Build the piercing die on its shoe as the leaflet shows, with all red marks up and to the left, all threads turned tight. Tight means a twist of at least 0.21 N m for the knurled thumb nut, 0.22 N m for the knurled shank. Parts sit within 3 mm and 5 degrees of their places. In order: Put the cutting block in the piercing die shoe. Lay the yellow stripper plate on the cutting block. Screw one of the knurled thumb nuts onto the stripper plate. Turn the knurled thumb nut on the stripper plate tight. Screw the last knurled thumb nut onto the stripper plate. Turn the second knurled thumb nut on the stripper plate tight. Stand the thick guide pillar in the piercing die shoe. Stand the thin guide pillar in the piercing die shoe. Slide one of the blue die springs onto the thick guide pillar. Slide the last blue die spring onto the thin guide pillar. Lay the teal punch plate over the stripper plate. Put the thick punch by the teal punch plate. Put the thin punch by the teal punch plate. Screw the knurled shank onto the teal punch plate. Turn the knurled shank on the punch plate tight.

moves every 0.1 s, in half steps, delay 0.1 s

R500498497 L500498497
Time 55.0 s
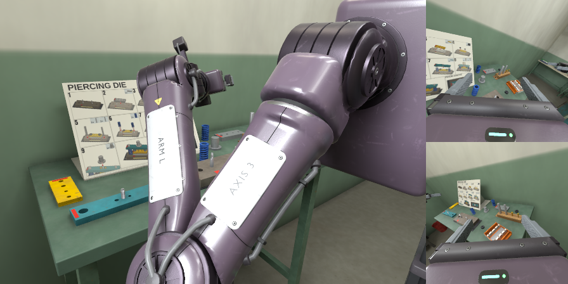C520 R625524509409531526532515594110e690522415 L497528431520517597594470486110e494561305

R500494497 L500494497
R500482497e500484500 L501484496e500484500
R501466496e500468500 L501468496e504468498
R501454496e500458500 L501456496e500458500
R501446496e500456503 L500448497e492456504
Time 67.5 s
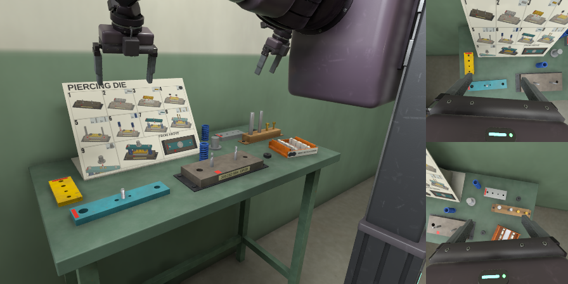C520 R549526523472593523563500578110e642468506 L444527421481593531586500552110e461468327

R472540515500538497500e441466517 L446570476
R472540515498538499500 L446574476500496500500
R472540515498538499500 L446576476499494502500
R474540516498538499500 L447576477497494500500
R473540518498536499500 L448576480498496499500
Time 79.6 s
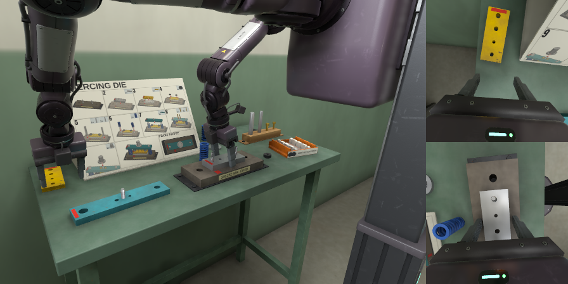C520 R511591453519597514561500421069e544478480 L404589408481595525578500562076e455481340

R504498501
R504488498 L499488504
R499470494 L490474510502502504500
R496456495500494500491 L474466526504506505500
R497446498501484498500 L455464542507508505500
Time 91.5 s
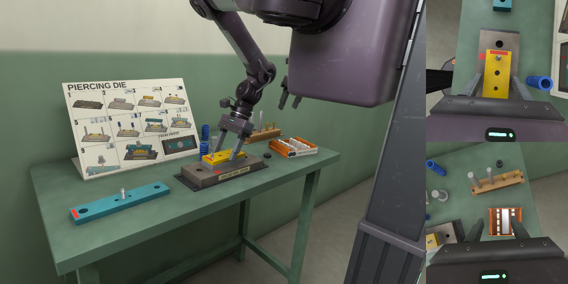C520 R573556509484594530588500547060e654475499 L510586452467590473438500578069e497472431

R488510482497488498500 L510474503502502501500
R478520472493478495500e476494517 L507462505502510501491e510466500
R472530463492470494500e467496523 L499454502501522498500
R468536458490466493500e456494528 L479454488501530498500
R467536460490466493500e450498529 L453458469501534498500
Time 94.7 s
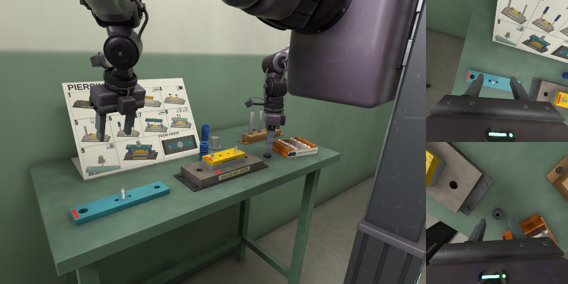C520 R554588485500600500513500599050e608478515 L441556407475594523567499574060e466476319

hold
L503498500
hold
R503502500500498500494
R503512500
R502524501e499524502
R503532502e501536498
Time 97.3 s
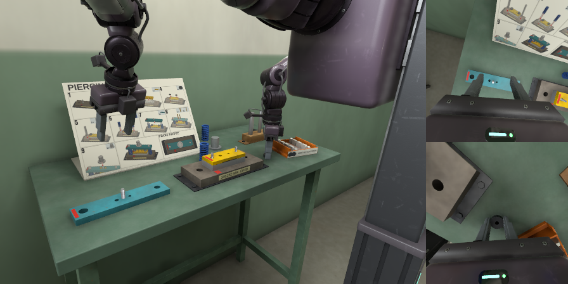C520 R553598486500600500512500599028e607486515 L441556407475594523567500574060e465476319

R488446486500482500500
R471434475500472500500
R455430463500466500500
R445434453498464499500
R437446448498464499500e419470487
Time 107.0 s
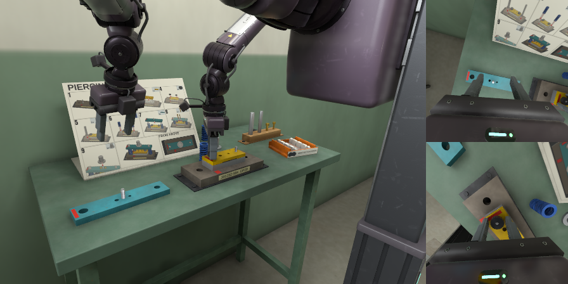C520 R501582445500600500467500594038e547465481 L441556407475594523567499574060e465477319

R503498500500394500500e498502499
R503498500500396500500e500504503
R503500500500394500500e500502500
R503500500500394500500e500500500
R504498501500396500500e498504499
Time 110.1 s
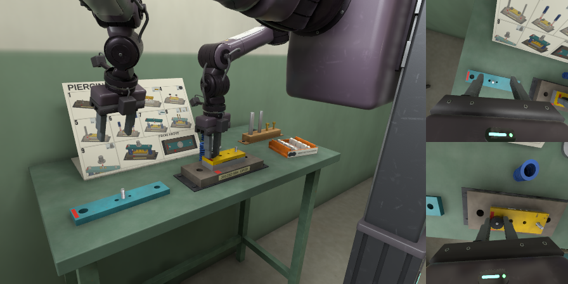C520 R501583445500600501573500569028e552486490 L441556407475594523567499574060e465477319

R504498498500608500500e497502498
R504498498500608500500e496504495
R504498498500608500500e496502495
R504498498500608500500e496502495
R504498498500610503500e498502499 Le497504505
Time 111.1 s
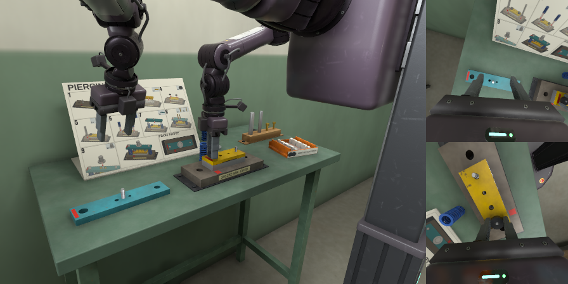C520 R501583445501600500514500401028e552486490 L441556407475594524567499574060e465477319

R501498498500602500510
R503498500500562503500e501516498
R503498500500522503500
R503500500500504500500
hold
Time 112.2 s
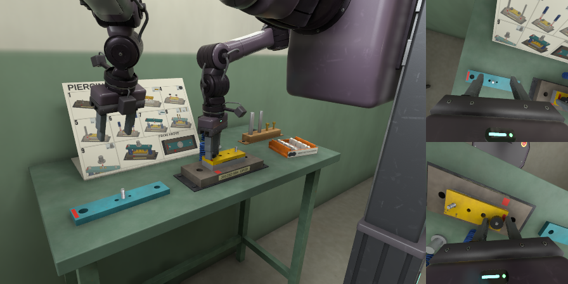C520 R501583445500600500456500410038e553490491 L441556407475594523567500574060e465477319

hold
hold
R503500500500454500500
R503500500500408500500
R503498500500392500500e489468492
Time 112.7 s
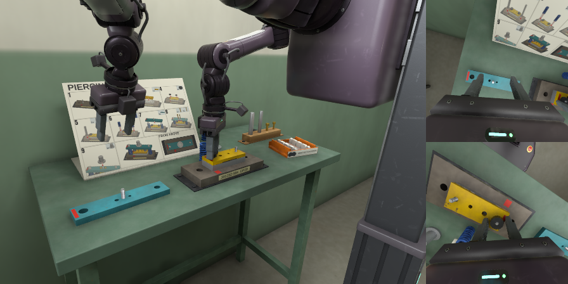C520 R501583445500600500480500402038e553489491 L441556407475594523567500574060e465477319

R503498500500392500500
R502498501500392500500e488464489
R504498501500392500500
R504498501500392500500
R503498500500392500500e489464487
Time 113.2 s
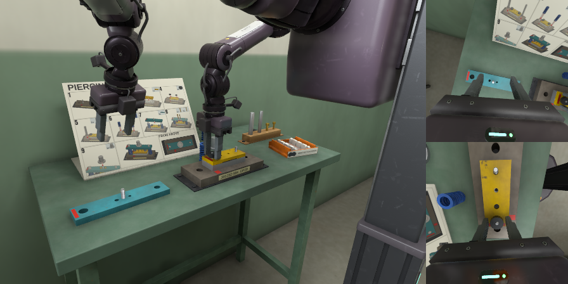C520 R502583445500600500574500433038e551480489 L441556407475594523567499574060e465477319

R502498501500392500500
R503498500500392500500
R503498500500392500500e489466480
R503498500500392500500
R503498500500394500500e490464476
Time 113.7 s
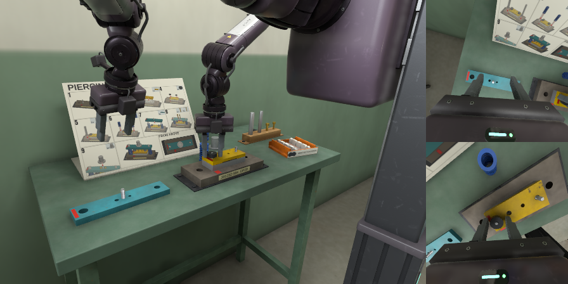C520 R501583445500600501592500540038e547468483 L441556407475594523567500574060e465477319

R503498500500394500500e495478487
R504498501500392500500e498498496
R503500502500392500500e500500500
R502500501500392500500e500498500
R503498500500392500500e500504503
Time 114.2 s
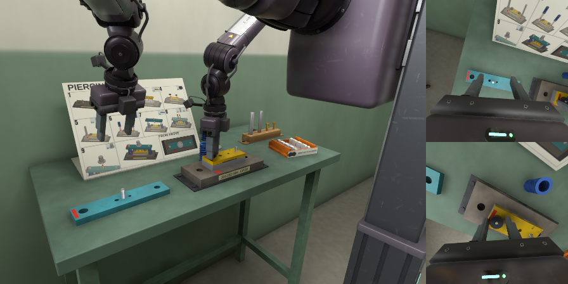C520 R501583445500600501513499599038e547465481 L441556407475594523567499574060e465477319

R503498500500392500500e500506503
R503500500500392500500e498498496
R503498500500392500500e498498496
R503498500500392500500e498502499
R503498500498392499500e498502499
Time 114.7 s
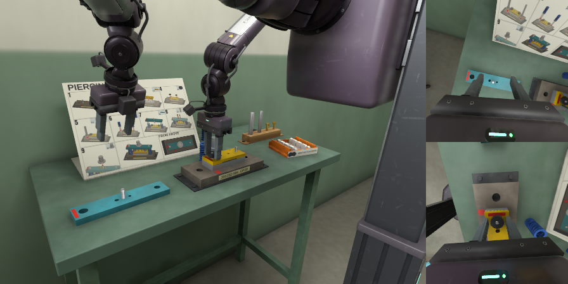C520 R501583445500600500428499569038e547465481 L441556407475594523567499574060e465477319

R502500501500392500500e496502495
R503498500500392500500e498504499
R503498500500400500500
R503498500500438500500
R503498500500478500500
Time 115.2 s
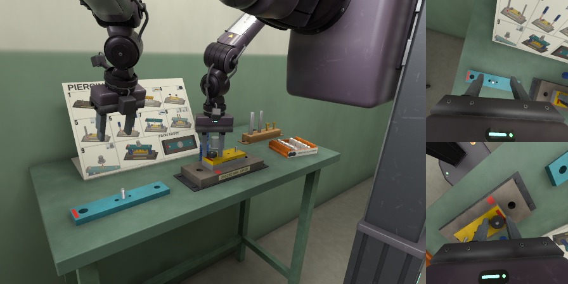C520 R501583445500600500402500480038e547464481 L441556407475594523567500574060e465477319

hold
R503500502500502500462
hold
R503498500
hold
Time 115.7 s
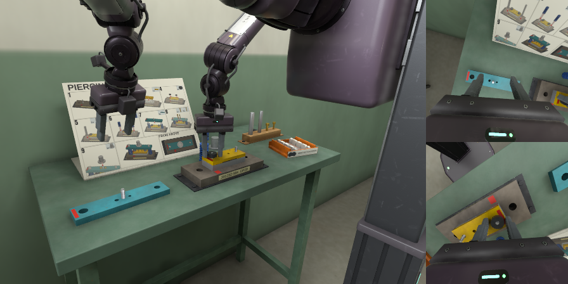C520 R501583445500600500403500477029e546463480 L441556407475594523567500574060e465477319

hold
hold
R506498499500508500500
R506498499500546500500
R504498498500586500500
R504498498500606500500
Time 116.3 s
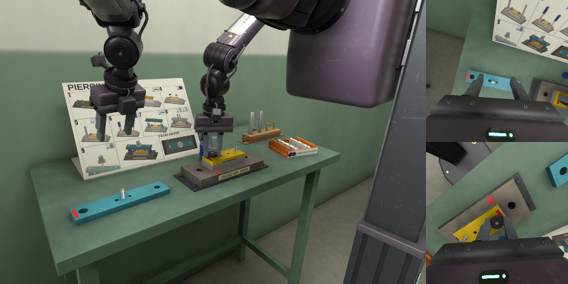C520 R501583445500600500400500501028e547467482 L441556407475594523567499574060e465477319

R504498498499610502500
R504498498499608502500
R503498500500608500500
R503498500500610500500
R503498500499610502500
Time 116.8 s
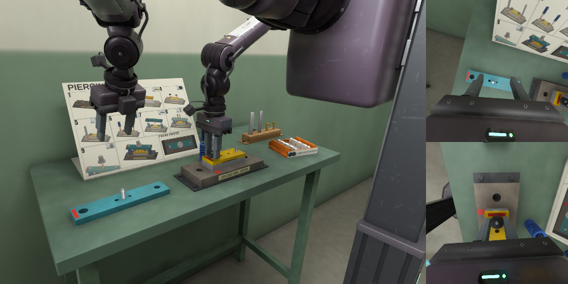C520 R501583445500600500450500587028e550477488 L441556407475594523567499574060e465477319

R503498500499608502500
R503498500500608500500
R503498500500608500500
R503498500500608500500e503524500
R503498500500608500500e498508496
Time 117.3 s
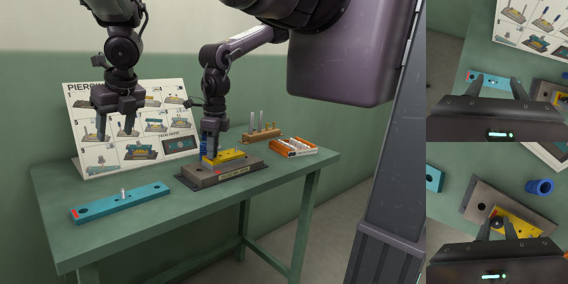C520 R501583445500600500540500591028e552486490 L441556407475594523567499574060e465477319

R504498501502608501500e497494498
R504498501500608500500e497498498
R504498501500608500500e497500498
R504498501500608500500e496506495
R504498501500610500500e495500494
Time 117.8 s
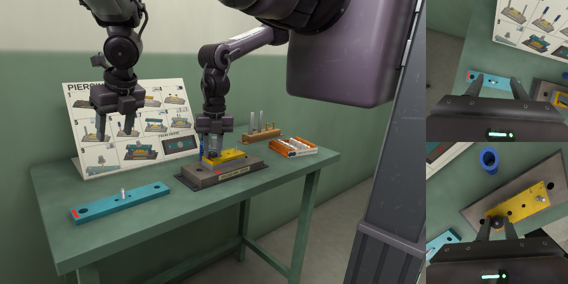C520 R501583445500600500599500512028e552486490 L441556407475594523567499574060e465477319

R504498501500610500500e495496494
R504498501500608500500e498496499
R504498501500608500500e498504499
R504498501500608500500e500502500
R504498501500608500500e498496499
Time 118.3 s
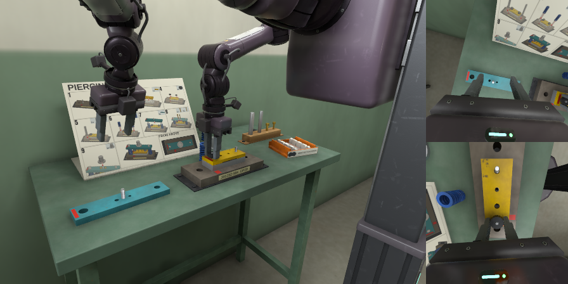C520 R501583445500600500551500414028e552486490 L441556407475594523567499574060e465477319

R504498501500608500500e496504495
R506498499500610500500
R506498499500602500510e504522501
R506498499500562500500
hold
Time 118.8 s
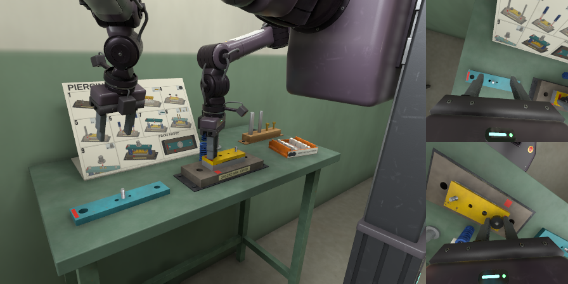C520 R501583445500600500463500407028e553489491 L441556407475594523567500574060e465476319

R504498501500502500500
hold
hold
hold
hold
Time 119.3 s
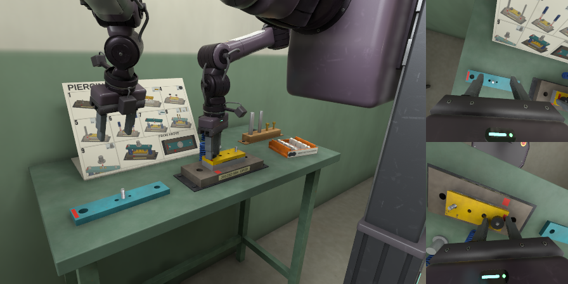C520 R501583445500600500455500411038e553490491 L441556407475594523567500574060e465477319

hold
R503498500500454500500
R503498500500408500500
R503498500500394500500e489468492
R503500500500392500500
R503498500500390500500
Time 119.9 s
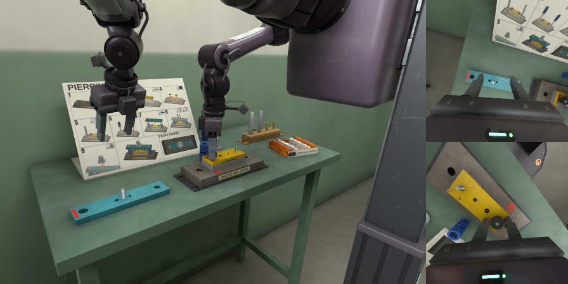C520 R501583445500600500508500400038e552485490 L441556407475594523567500574060e465477319

R503498500500392500500e486464488
R503498500500392500500
R503498500500392500500
R503498500500392500500e488466482
R503498500500392500500
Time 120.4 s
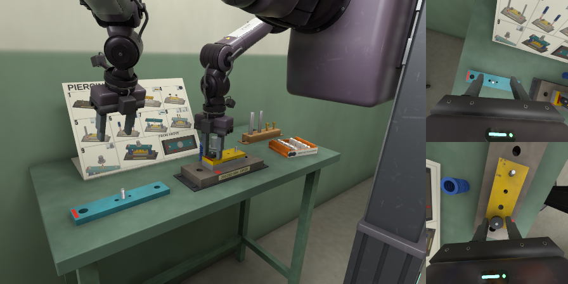C520 R501583445500600501590500457038e549476487 L441556407475594523567500574060e465476319

R504498501500392500500
R503498500500392500500e489466477
R502498501500392500500
R503498500500392500500e495482487
R503498500500392500500e500500500
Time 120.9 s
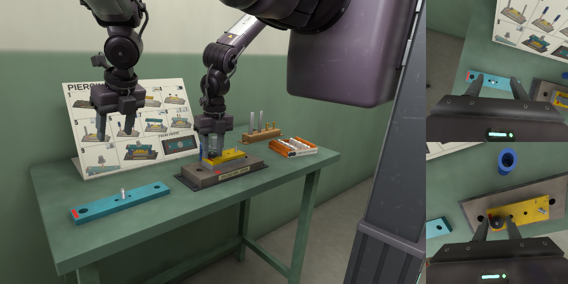C520 R501583445500600501583500556038e547466481 L441556407475594523567499574060e465477319

R503500500500392500500e500506503
R502500501500392500500e498502499
R504500501500392500500e500498500
R503498500500392500500e500504503
R503498500500392500500e500506503
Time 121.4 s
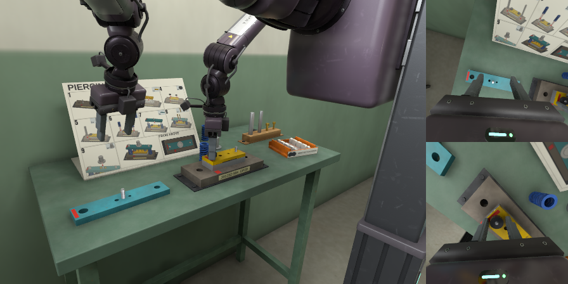C520 R501583445500600500493499600038e547465481 L441556408475594523567500574060e465477319

R503498500500392500500e498498496
R503498500500392500500e498498496
R503498500500392500500e498502499
R502498501500392500500e496502495
R502500501500392500500e498498496
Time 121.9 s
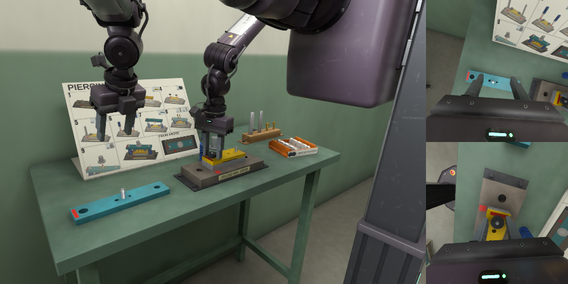C520 R501583445500600500410500544038e547465482 L441556407475594523567499574060e465477319

R503498500500400500500e500506503
R506498499500438500500
R503500500500478500500
hold
R503498500500502500462
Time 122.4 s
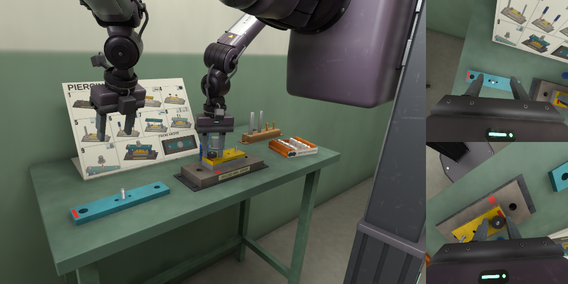C520 R501583445500600500403500476038e547465481 L441556407475594523567500574060e465477319

hold
R503498500500500500500
hold
hold
hold
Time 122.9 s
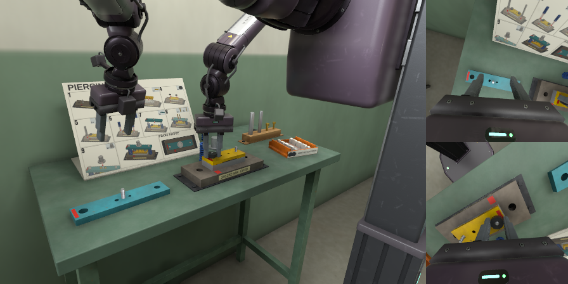C520 R501583445500600500403500477029e547465481 L441556407475594523567499574060e465477319

R504498501500508500500
R504498501500546500500
R504498501500588500500
R504498501500606500500
R504498501500608500500
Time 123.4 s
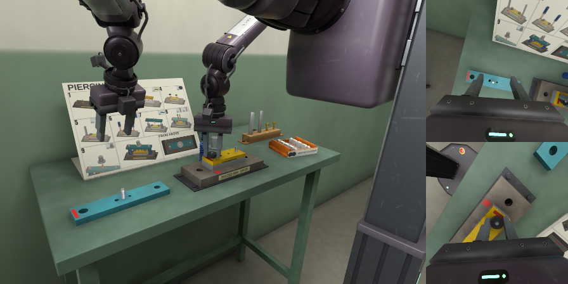C520 R501583445500600500402500522029e548469484 L441556407475594523567499574060e465477319

R504498501500608500500
R504498501500608500500
R504498501500608500500
R504498501499608502500
R504498501499608502500
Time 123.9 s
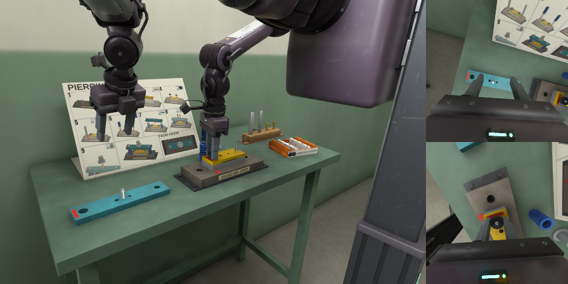C520 R501583445500600500470500595029e551479489 L441556407475594523567499574060e465477319

R504498501500608500500
R504498501500608500500e501528498
R504498501500608500500e496510495
R504498501500608500500e496506495
R504498501500608500500e498498499
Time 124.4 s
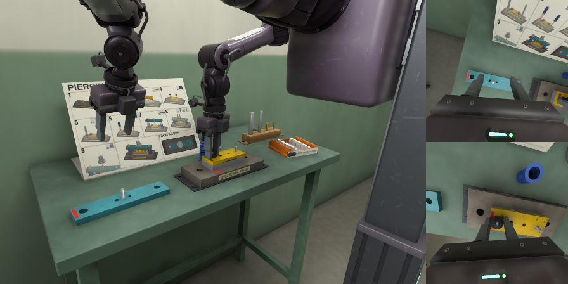C520 R501583445500600501574500567029e553487491 L441556407475594523567499574060e465476319

R504498501500608500500e495492497
R504498501500608500500e495502494
R504498501500608500500e495498494
R504498501500608500500e496504495
R504498501500608500500e498498499
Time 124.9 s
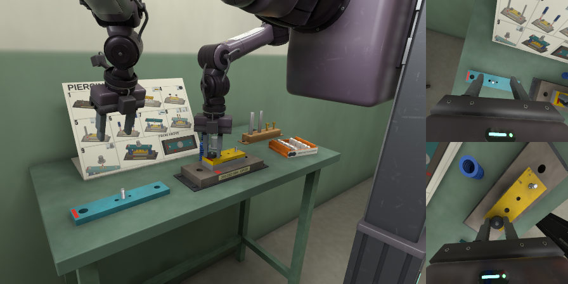C520 R501583445500600501598500480029e552486490 L441556407475594523567500574060e465476319

R504498501500608500500e497498498
R504498501500608500500e497498498
R504498501500610500500e496504495
R504498501500608500500e496502495
R503498500500608500500
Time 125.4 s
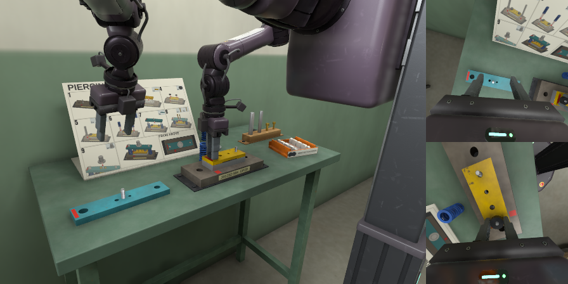C520 R501583445500600500532500405029e553487490 L441556407475594524567499574060e465477319

R503498500500608500500e501524498
R504498501500600500510
R504498501502562501500
R504498501500522500500
hold
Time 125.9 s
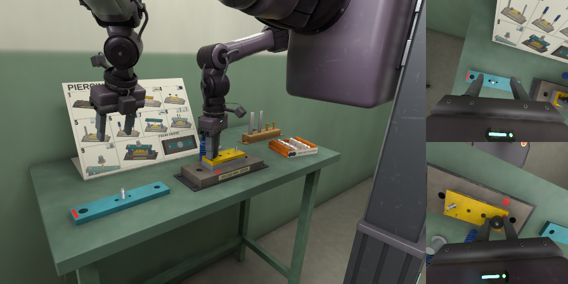C520 R501583445500600500455500411029e554492491 L441556407475594523567499574060e465477319

hold
hold
hold
R501500498
hold
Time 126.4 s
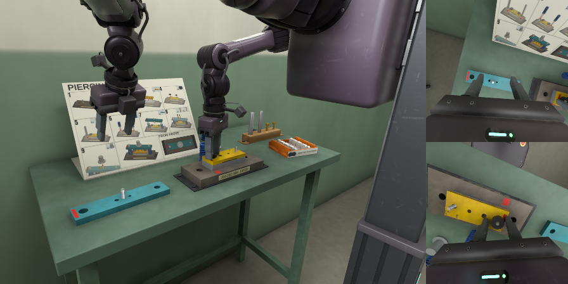C520 R501583445500600500454500411039e554492491 L441556407475594523567500574060e465477319

hold
hold
R504498501502454501500
R503498500502408501500e489470495
R501498498500394500500
R503498500500392500500
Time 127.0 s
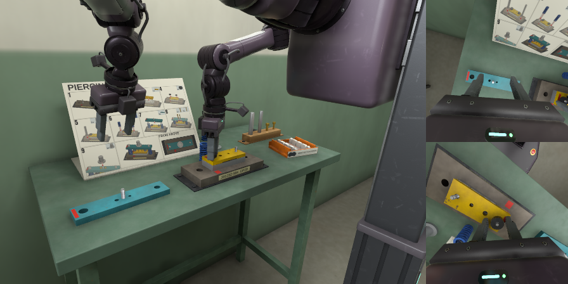C520 R501583445500600500487500401039e553489491 L441556407475594523567500574060e465477319

R503498500500392500500e487468491
R504498501500392500500 Le497496505
R504498501500392500500
R503498500500392500500
R503500500500392500500
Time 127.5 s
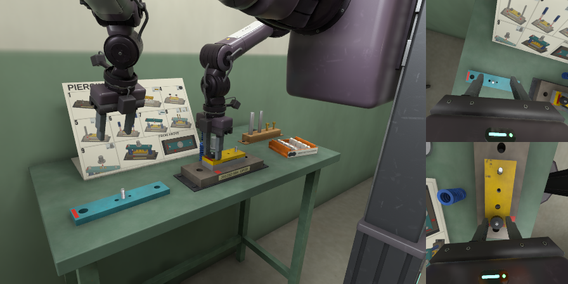C520 R502583445500600501585500447039e550478488 L441556407475594523567499574060e465477319

R502498501500394500500
R503498500500392500500e488462479
R503498500500392500500
R503498500500392500500
R504498501500392500500
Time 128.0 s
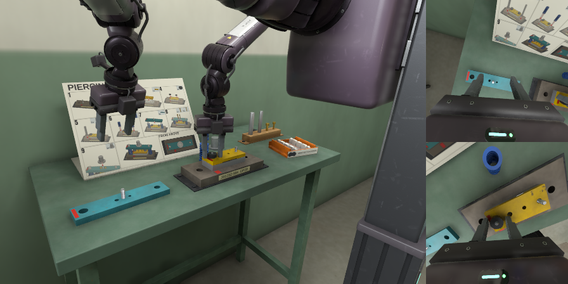C520 R501583445500600500589500547039e547468483 L441556407475594523567499574060e465477319

R504498501500392500500e493482485
R502498501500392500500e498500499
R502498501500392500500e500506503
R503500500499392502500e500502500
R503500500500392500500e500498500
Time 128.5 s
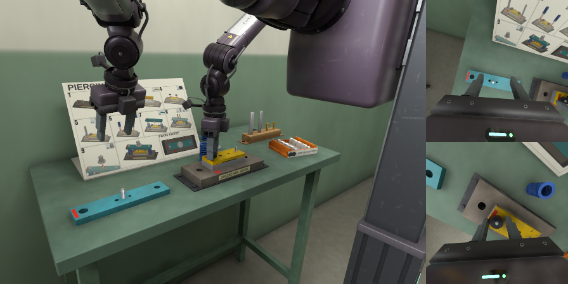C520 R501583445500600500505500600039e547466482 L441556407475594523567500574060e465477319

R503498500500392500500e498504499
R501498498500392500500e500504503
R503498500500394500500e498504499
R504498501500394500500e498502499
R504500501500392500500e498498496
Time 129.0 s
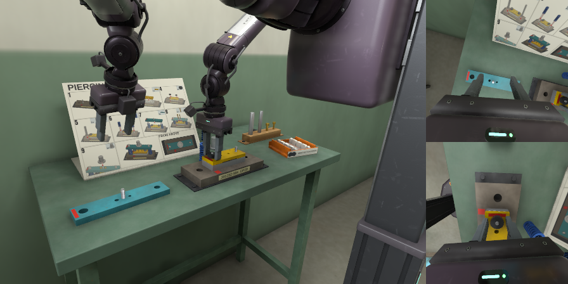C520 R501583445500600500417500555039e547466482 L441556407475594523567499574060e465477319

R503500500500392500500e498498496
R503498500500400500500e498504499
R503498500500438500500
R503500500500478500500
R503498500
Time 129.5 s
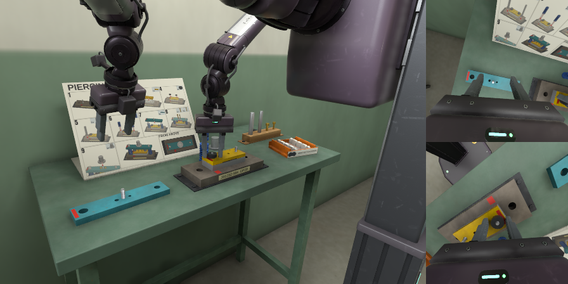C520 R501583445500600500402500479039e547465481 L441556407475594523567499574060e465477319

R503498500500500500462
R503498500
hold
hold
hold
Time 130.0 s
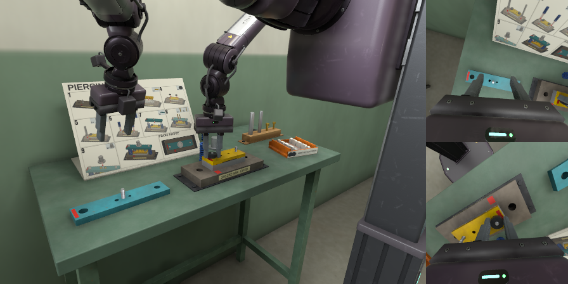C520 R501583445500600500402500478028e547465481 L441556407475594523567499574060e465477319

hold
R504498501500508500500
R504498501500546500500
R504498501500586500500
R504498501500602500500
R504498501500606500500
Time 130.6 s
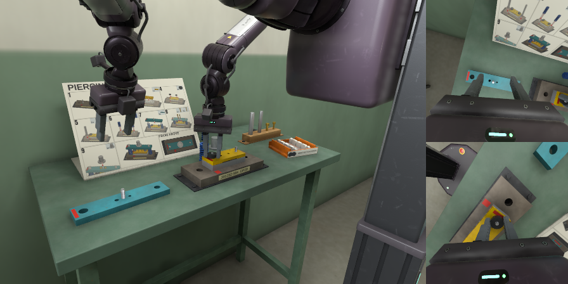C520 R501583445500600500405500532028e548471485 L441556407475594523567499574060e465477319

R504498501500606500500
R504498501500606500500
R504498501499606502500
R504498501499606502500
R504498501500606500500
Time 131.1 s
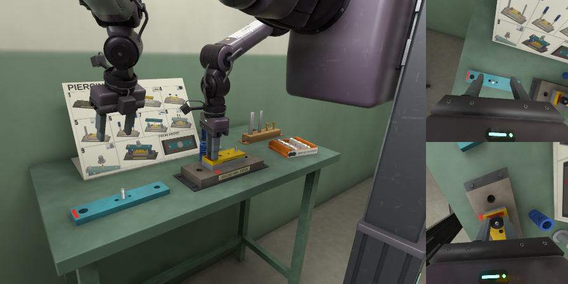C520 R501583445499600500478500597028e551481489 L441556407475594523567499574060e465477319

R504498501500606500500
R504498501500606500500
R504498501500606500500e498516496
R504498501500604500500e495504494
R504498501500606500500e497496498
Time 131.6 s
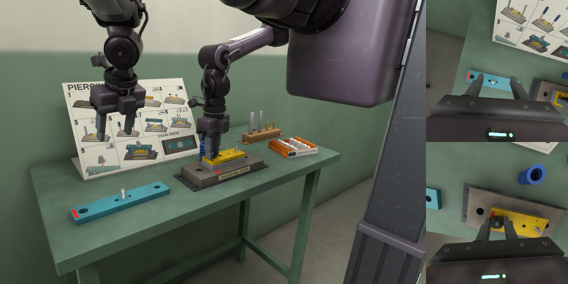C520 R501583445499600500564500577028e553487491 L441556407475594523567499574060e465476319

R504498501500606500500e498498499
R504498501500606500500e495498494
R504498501500606500500e496502495
R504498501500602500500e495498494
R504498501500588500500
